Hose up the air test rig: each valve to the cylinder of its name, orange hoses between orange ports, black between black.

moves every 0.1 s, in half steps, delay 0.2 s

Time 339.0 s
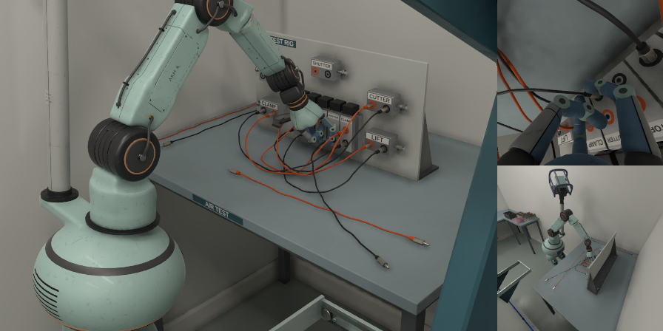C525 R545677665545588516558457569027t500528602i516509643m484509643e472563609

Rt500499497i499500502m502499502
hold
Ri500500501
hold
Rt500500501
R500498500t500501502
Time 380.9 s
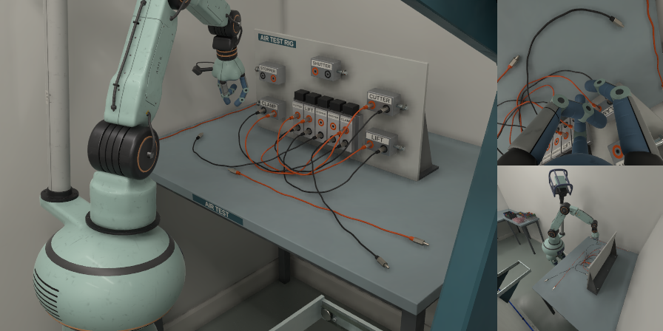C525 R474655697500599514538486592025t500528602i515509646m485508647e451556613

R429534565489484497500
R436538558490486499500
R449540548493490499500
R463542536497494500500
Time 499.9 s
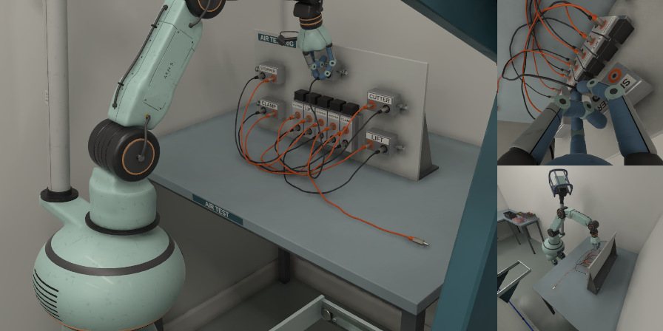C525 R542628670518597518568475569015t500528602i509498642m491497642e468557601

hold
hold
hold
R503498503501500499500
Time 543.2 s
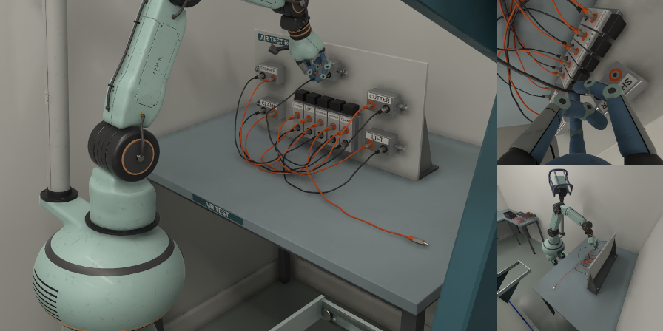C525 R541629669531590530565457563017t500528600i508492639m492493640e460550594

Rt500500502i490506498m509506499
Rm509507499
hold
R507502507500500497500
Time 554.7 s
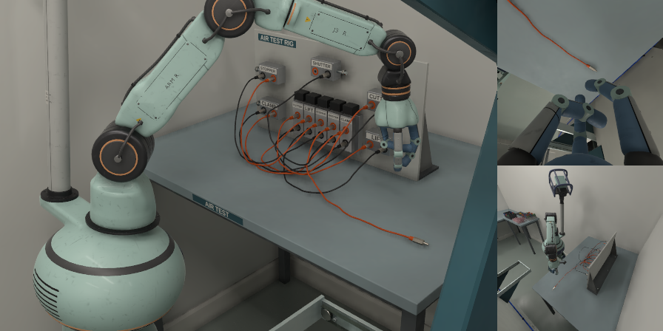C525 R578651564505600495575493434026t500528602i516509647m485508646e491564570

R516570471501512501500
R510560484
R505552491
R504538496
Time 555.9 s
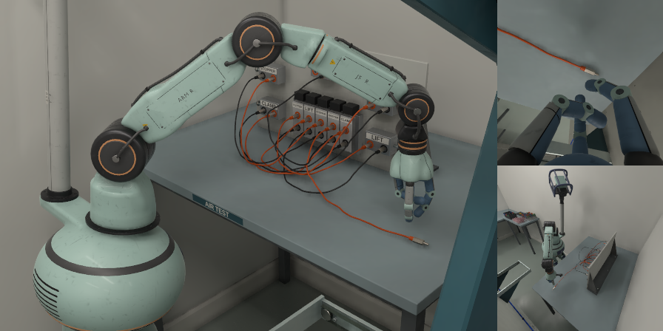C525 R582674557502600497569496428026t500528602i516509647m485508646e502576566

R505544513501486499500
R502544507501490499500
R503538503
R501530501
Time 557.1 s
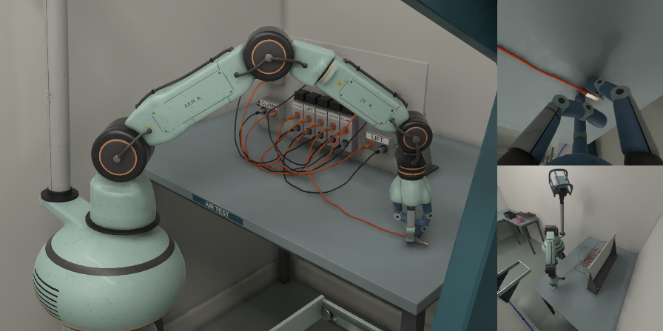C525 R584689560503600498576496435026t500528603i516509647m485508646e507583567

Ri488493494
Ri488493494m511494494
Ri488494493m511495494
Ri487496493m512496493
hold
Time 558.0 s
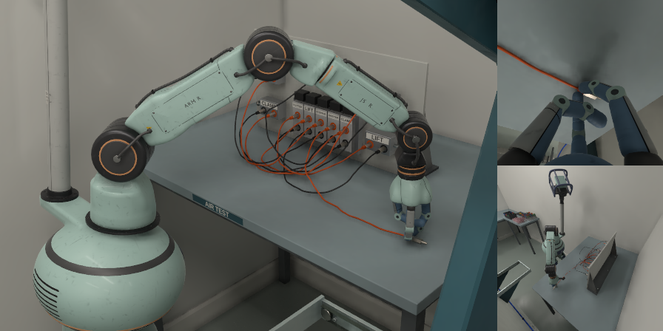C525 R584689560503600498576496435015t500528603i509501643m491501643e507583567

hold
R501502499506500508500
R501502499513500515500
R503504497516500518500
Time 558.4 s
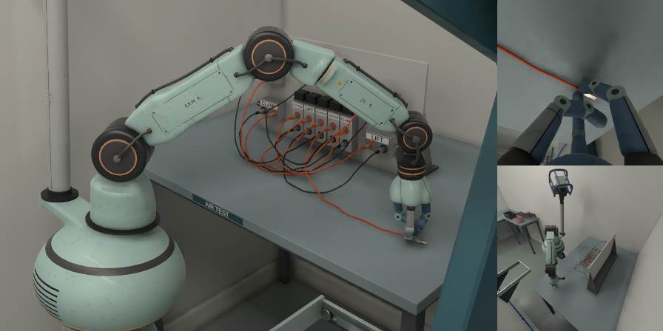C525 R584690560500600500576499435015t500528602i509502643m491501643e508585566

R503504497515500517500
R501502499
R501498499503500503500
R500488500
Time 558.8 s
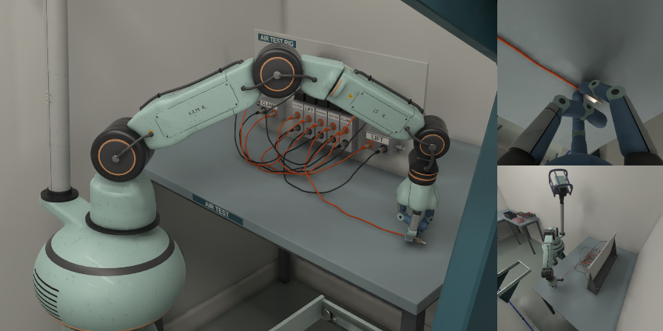C525 R584690560490599509575514435015t500528602i509501642m491501642e512592563

R500478500
R500470500
R500466500
R500462500
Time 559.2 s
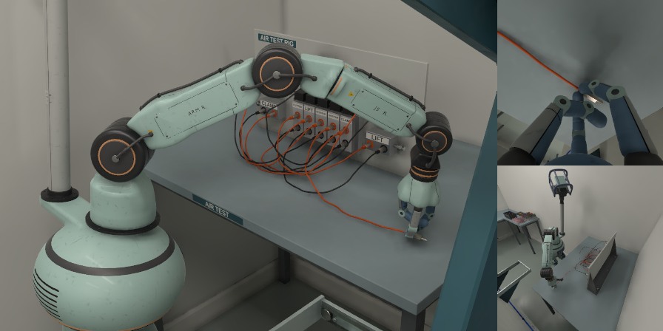C525 R584686560490599509575514435014t500528603i509501642m491501642e511590563

R500462500
R500478500
hold
hold
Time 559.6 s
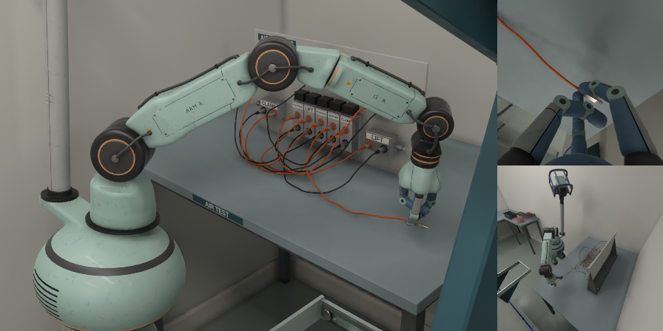C525 R584679560490599509575514435015t500528602i509501642m491501642e509587563

hold
R493476510500494500500
R485450522499488499500
R475438532499484499500
R468432542499478499500
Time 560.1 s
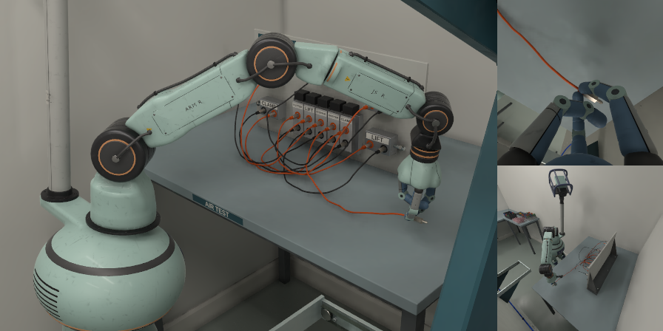C525 R582673562490599508578513439014t500528603i509501642m491501642e507583564

R463428553497472497500
R458428562497468497500
R453430566497466497500
R452434570498464496500
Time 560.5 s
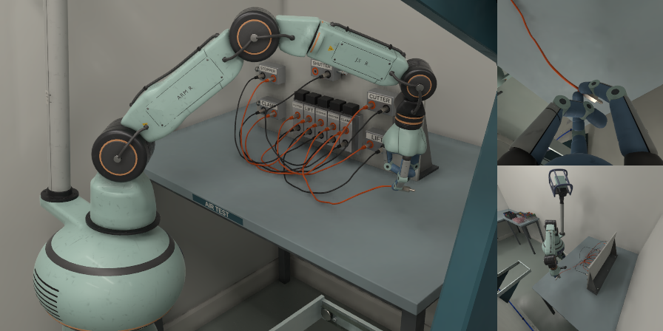C525 R574658573491599505589510455015t500528602i509501642m491501642e497570571

R455442568500464497500
R455446568500464497500
R455450570498464496500
R456454569498464496500
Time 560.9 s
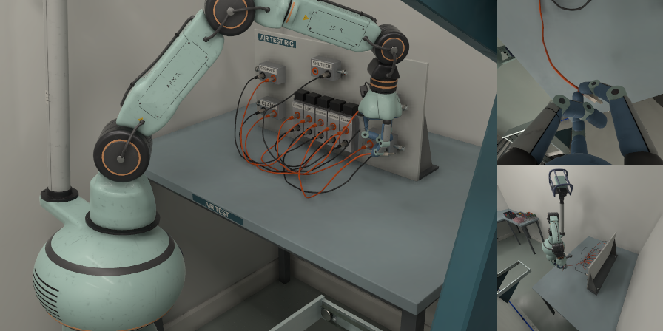C525 R564645588494600502598506481014t500528603i509501642m491501642e485559578

R455458568500464497500
R456460569501464496500
R455462573501464496500
R455464573501464496500
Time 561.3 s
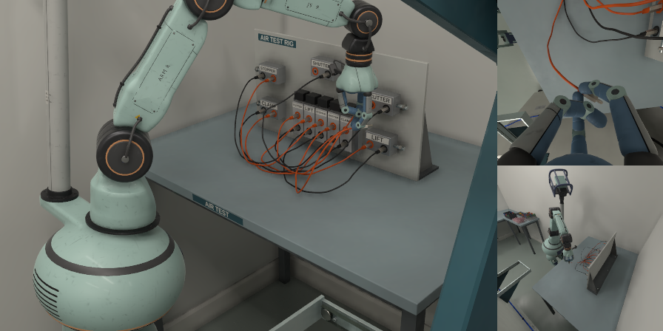C525 R554635603498600500600502510015t500528603i509501642m491501642e473553582

R456466577503464497500
R457470580503464497500
R455472584501464496500
R452474587503464497500
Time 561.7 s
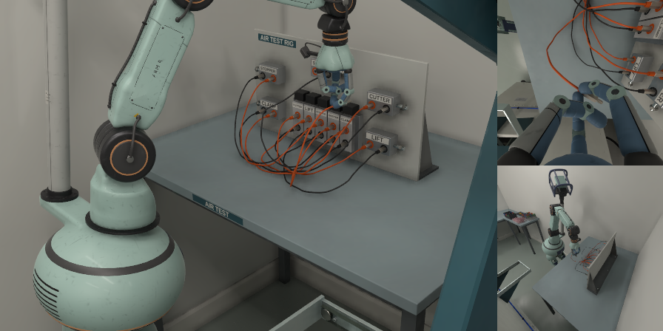C525 R544627620501600501593499537015t500528602i509501642m491501642e465549585

R454478592503466497500
R458484593503468497500
R460488597504470498500
R464494596504476498500
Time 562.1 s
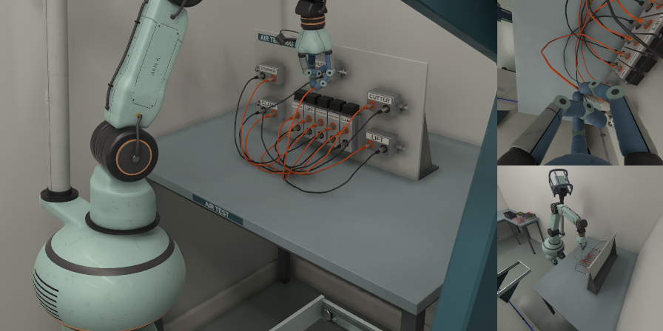C525 R534623640504600502580495560014t500528603i509501642m491501642e461549590

R470500595503484497500
R475508593501490499500
R488516582
R497520572
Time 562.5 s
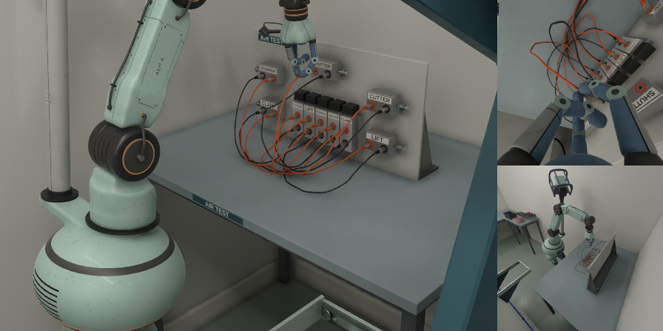C525 R527622661505600504571494570015t500528602i509501642m491501642e462552598

R507522554
R511524541503500500500
R513520527
R513516515
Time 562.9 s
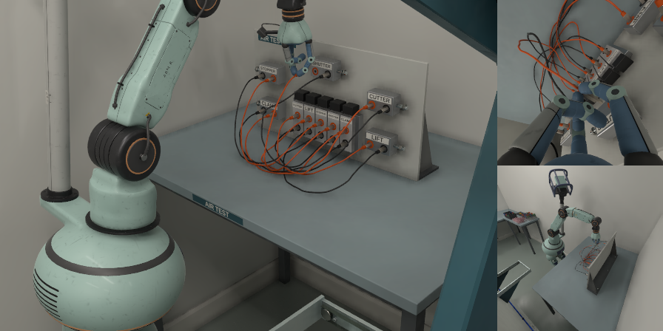C525 R527627674505600504571494570014t500528603i509501642m491501642e467559606

R507510507
hold
hold
hold
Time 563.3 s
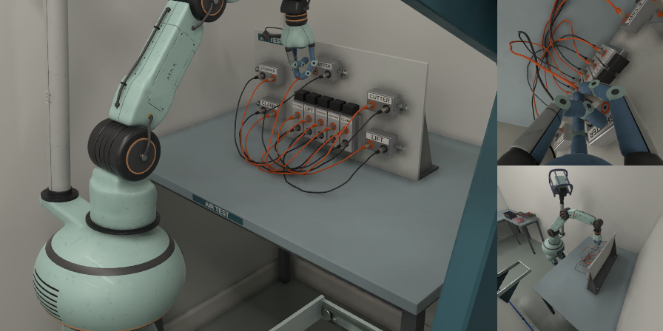C525 R529629676505600505571493570015t500528602i509501642m491501642e469561608

hold
hold
R510496504496500504500
R517494505493502507500
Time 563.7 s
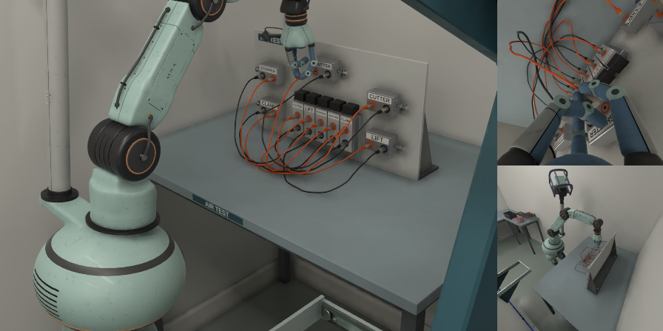C525 R529629676505600505571493570015t500528602i509501642m491501642e469561608

R517500505
R511504503
R507504501t500500498
R507506501t500500497
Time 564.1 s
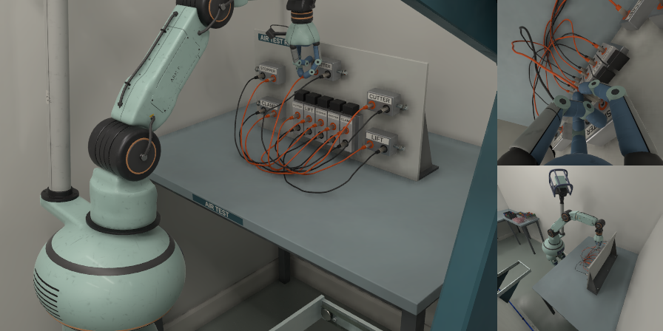C525 R532629677502600502571498570014t500528603i509501642m491501642e473566612

R509508503
R507506501
R507504501
R507502504
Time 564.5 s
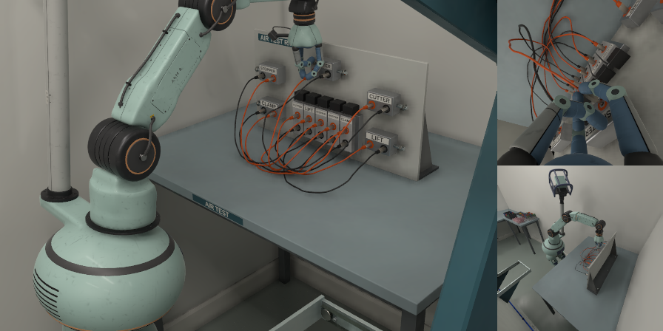C525 R534630678502600502571497570014t500528600i509501642m491501642e474567612

R506500506501500499500
R504496504504500496500
R503492506508500491500
R502492504511500488500
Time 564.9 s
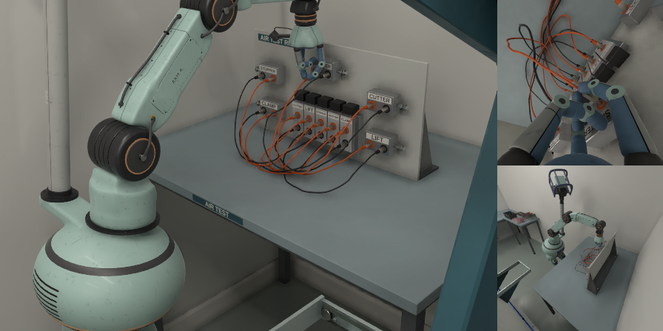C525 R535630678503600503571496570015t500528600i509499642m492499642e474567612

R501490501514500486500
R503490503514500486500
R502490504514500486500
R502490504514500486500
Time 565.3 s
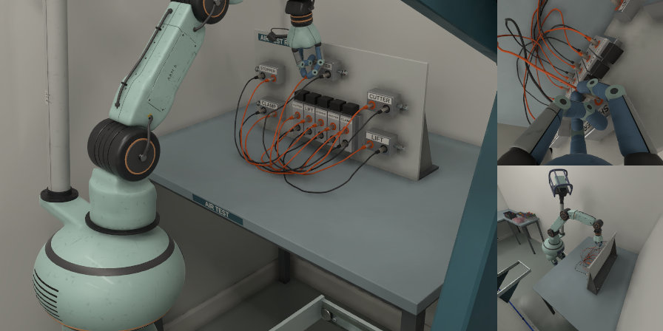C525 R535629678512599512570483569015t500528600i509498642m491498642e469560607

hold
hold
R502500504
hold
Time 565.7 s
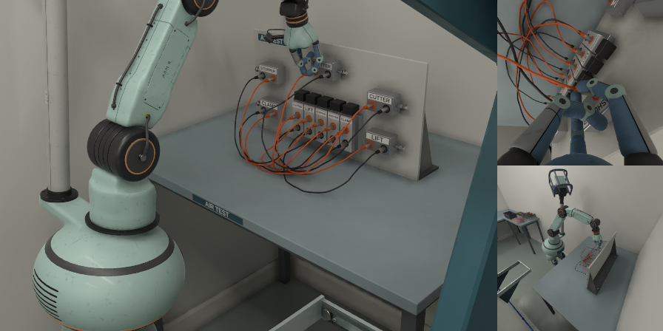C525 R535628678518597517569475568016t500528600i509497642m491497641e466557604

hold
R503500503507500493500
R503500506514498486500
R503498506515498484500
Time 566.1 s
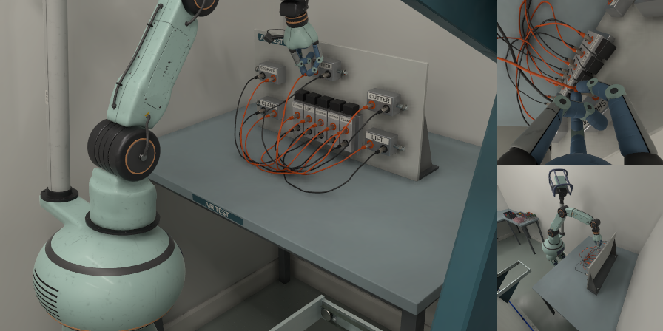C525 R535628679520596519569473567016t500528600i509497641m491497641e465556603

R504498507515500484500
R507500510512500487500
R509500511508500491500
R510498512506500494500
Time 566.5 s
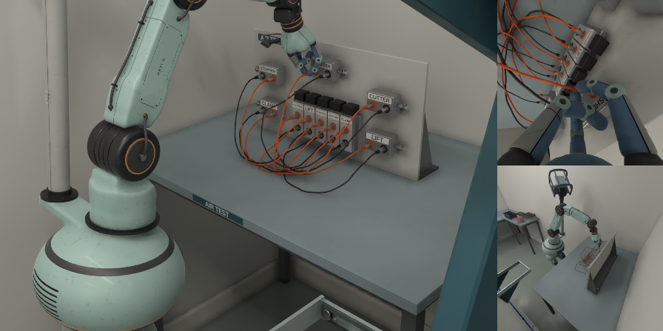C525 R535628679530591529565459564016t500528600i510496641m491496641e461552599

R512498514506500497500t500500502
Rm511506497
R510500510503500497500t500500502i488508497m510507498
Ri490508498m510508498
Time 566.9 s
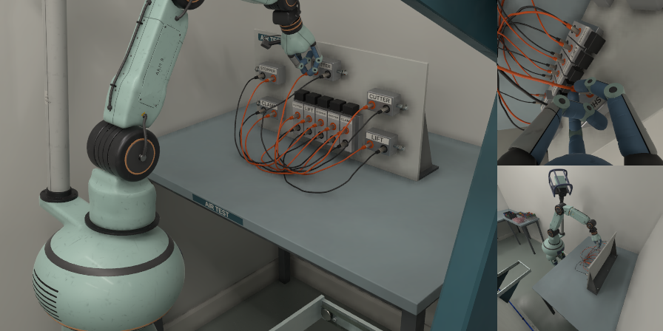C525 R536628680531590531564456563019t500528601i510493640m491493640e460552598

R507498510t500500499
Rt500499498i491509499
hold
hold
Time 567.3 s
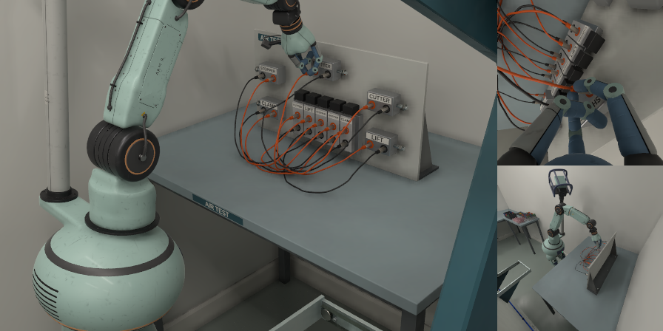C525 R536628680532590531564455563019t500528601i510492639m491492639e460552598

R506502506500500500500
R501502501499500501500
R496502499499500501500
R494502497499500501500
R493502496497500503500
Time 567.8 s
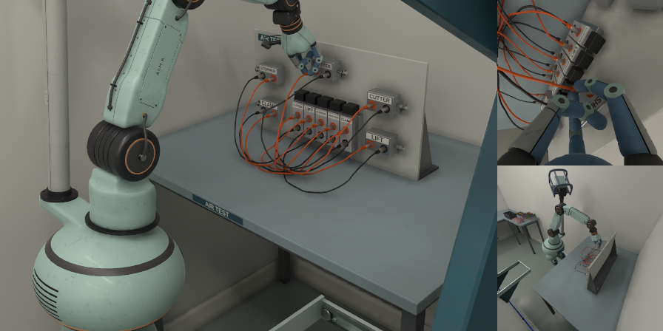C525 R536628680531590530564457563017t500527600i510495640m491494640e460551598

R493502493497500503500
R494500494
R496500496499500501500
hold
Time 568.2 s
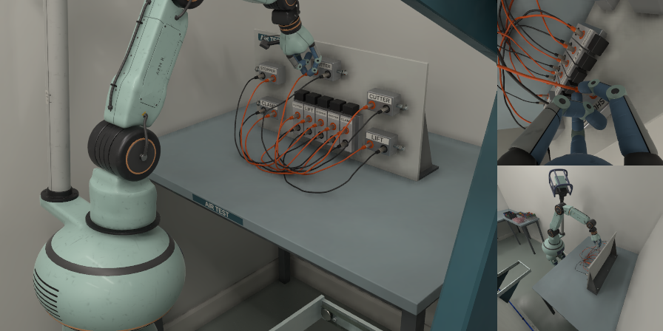C525 R534628679529591529565459564015t500527600i510501643m491501642e460551598

Rm510499495
Ri499501499m501501499
Rt500501501i507504499m493504499
Ri507504499
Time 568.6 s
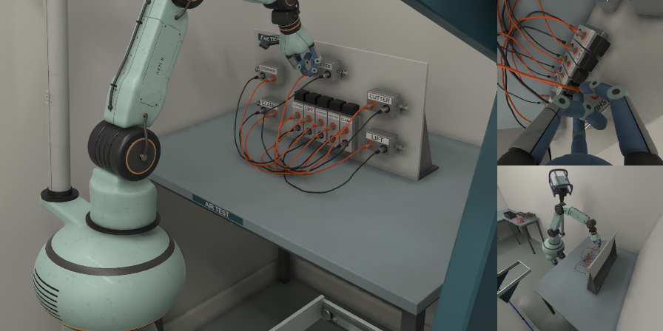C525 R534628678529591528565460564015t500527600i510502643m491502643e460551598

Rt500501502i507504499m493504499
Ri505504502m495504502
Ri501503504m499503504
Rt500500499i497501503m502501503
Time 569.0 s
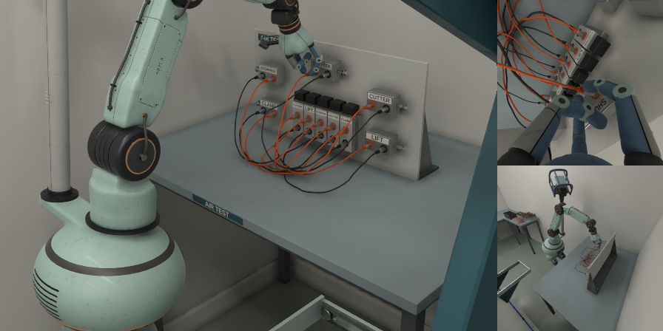C525 R534628678529591528565460564026t500528602i516506642m484506642e459551598

Rt500499498i497500503m502501503
hold
hold
hold
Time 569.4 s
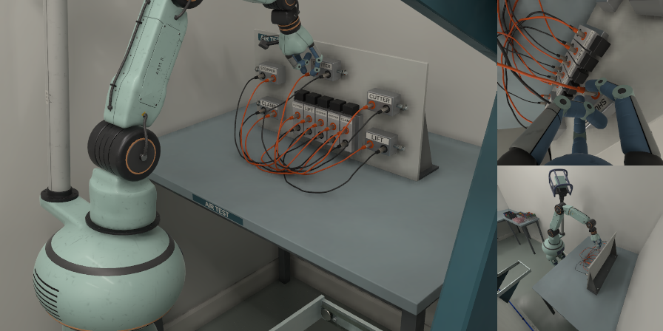C525 R534628678529591528565460564026t500528601i515508646m484508646e459551598

R496504496501500499500t500500498
R491508492503500497500t500500499
R490508488504502496500
R491508489t500500501
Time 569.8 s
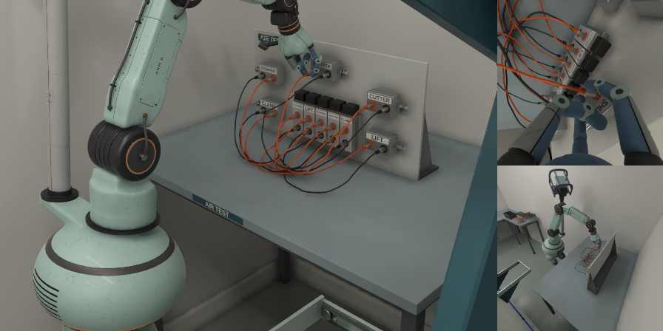C525 R533629677530591529565458564026t500528599i515508646m485509646e458550596

R494506494501500499500t500500502
R499502499t500501502
Rt500501503
hold
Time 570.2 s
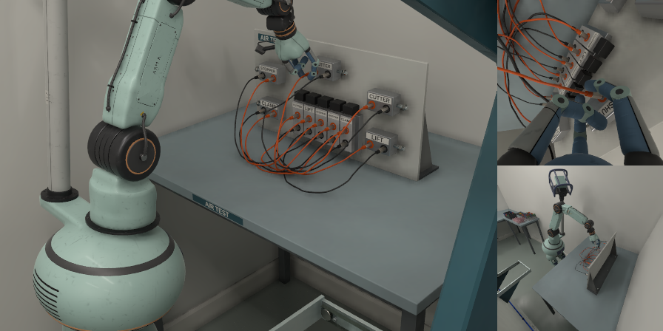C525 R532630676532590530564456563026t500528601i515508646m485509646e457549595

Ri497499500m503498500
Ri493496497m507496497
hold
Rt500500499i493496496m507496496
Ri493497496m507496496
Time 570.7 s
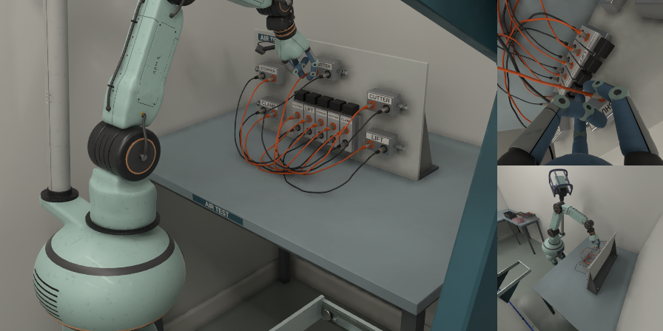C525 R532630676532590530564456563019t500529603i510505645m490506645e457549595

Ri493497496
Ri493497496m507497496
Rt500499500
Rt500498500
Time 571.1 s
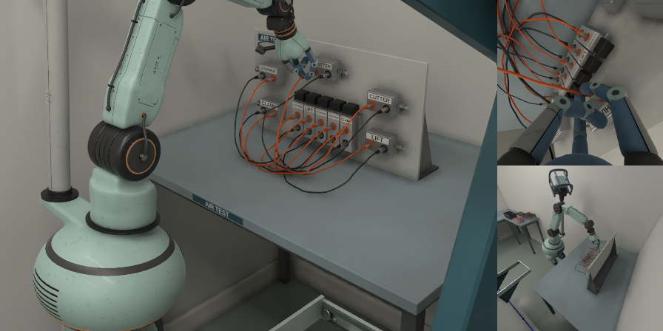C525 R532630676532590530564456563014t500527602i508504643m492504643e457549595

hold
Rt500499499i494498497
Rt500500498
hold
R500498500t500501500
R503494503t500501501
R504492507t500501502
R507494510
R509498508t500500498i495501498
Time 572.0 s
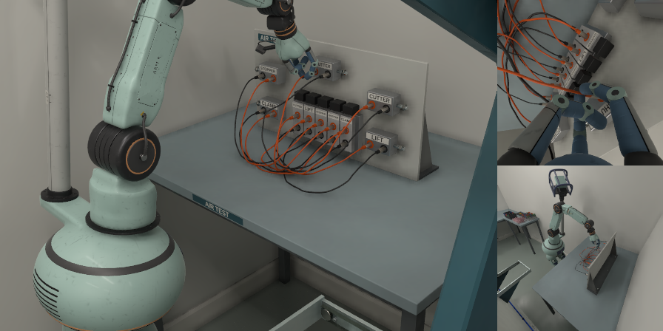C525 R532630676531590530565456563014t500528601i508502643m492503643e457549595

R510500510i496502499m505502499
R510502510
R509502508
hold
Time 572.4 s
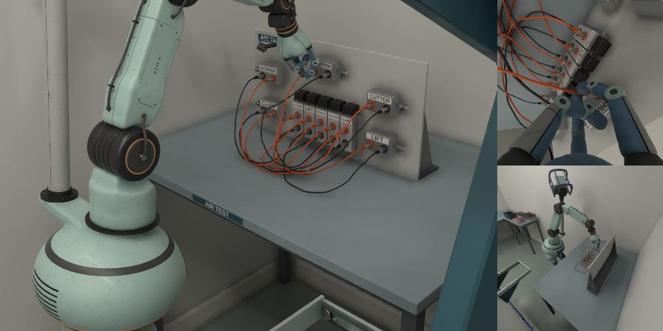C525 R533629677531590530565457563013t500528599i508498641m492498641e458550596

hold
hold
R510502510
R514502514
R519502515
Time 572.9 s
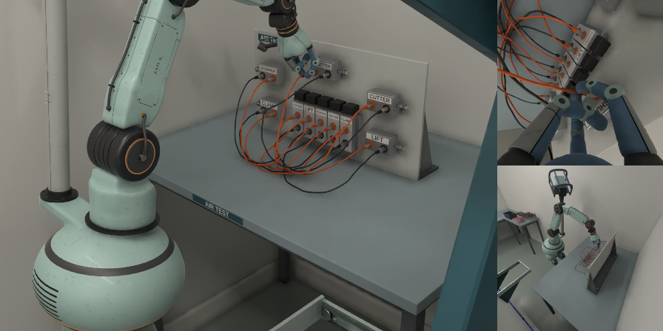C525 R533629678531590530565457563014t500528599i508497641m492497641e459550597

R522502518m504508501
R523502522m505509501
R523504522
R520504519
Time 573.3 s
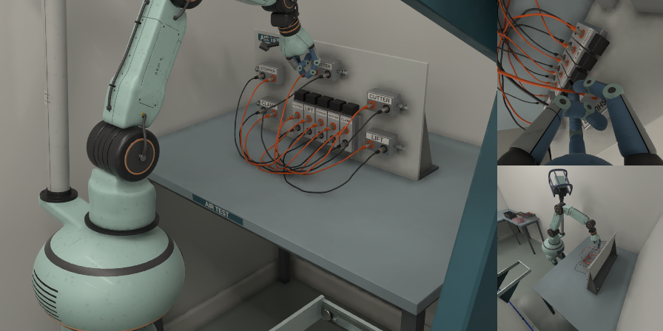C525 R535629679531590530565457563018t500528599i508491639m492492639e460552599

Rt500500501i492505498m509506498
Ri491500496m507502497
hold
hold
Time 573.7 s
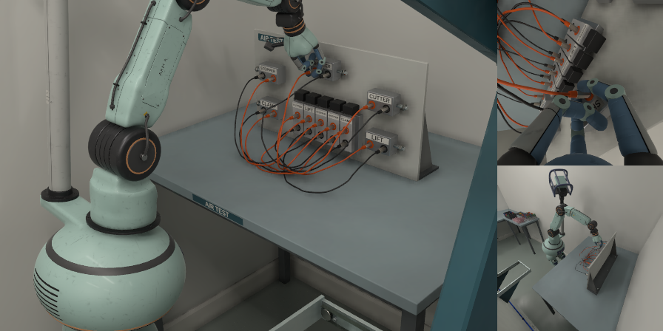C525 R538630682531590530565457563016t500528600i510498643m490499643e462553600

R491496492
R481496482
R480496481
R481496482
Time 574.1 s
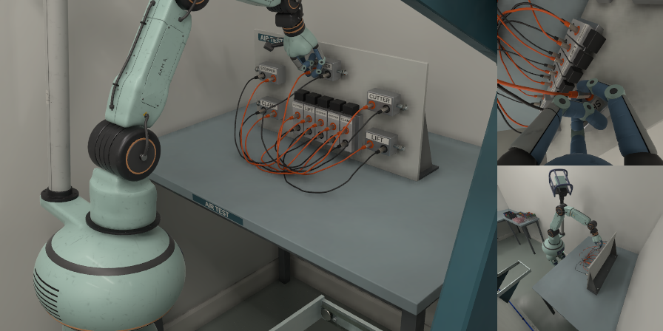C525 R537630681532590530565456563016t500528600i509499643m490501644e460552598

R486496486
R490496490
R493494493
R496496499i497501499
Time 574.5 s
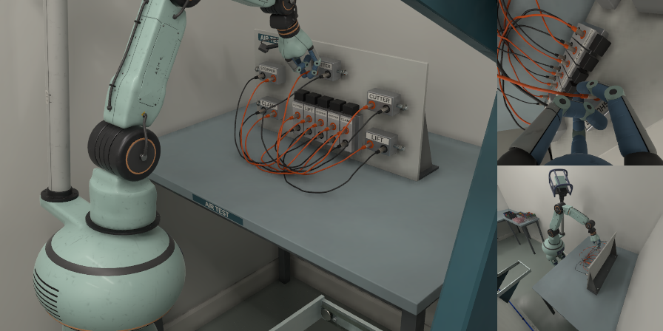C525 R534630678532590530564456563014t500528600i507498642m491502643e458550596

Rt500500501
Rt500500502m504500499
Ri498500499m503501499
Ri509505502m492504500
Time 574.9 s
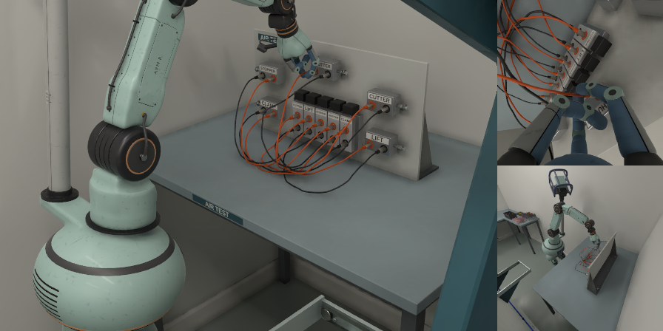C525 R533629677532590530565456563012t500528601i506499641m492501642e458550596

Rt500500498i507504500m493504499
R500498500i507504499
R500502500i508505502m493505500
Ri505504503m496504502
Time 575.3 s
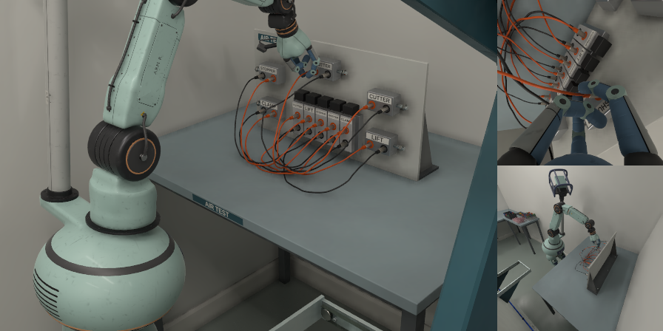C525 R533629677532590530564456563019t500528601i511502642m487503642e458549596

Ri502504504m499503504
Rt500500501i499503503m503501503
Rm503500502
Rt500500502i499501501m502500502
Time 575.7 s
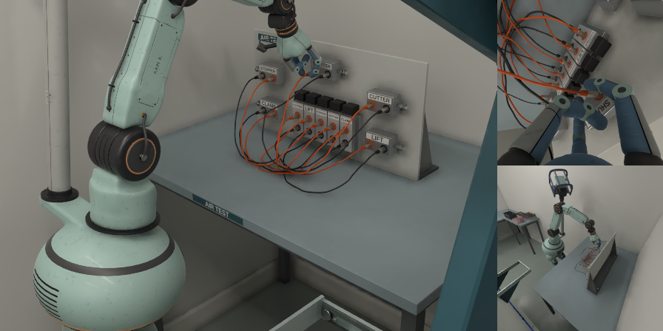C525 R533629677532590530564456563027t500528600i517507645m483508644e458550596

hold
Rm500501501
hold
hold
R496500493
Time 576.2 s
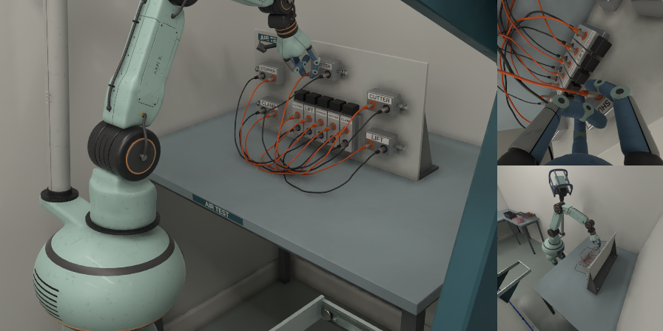C525 R533629677532590530564456563026t500528602i515508646m485508647e458550596

R493502487
R496502490
hold
hold
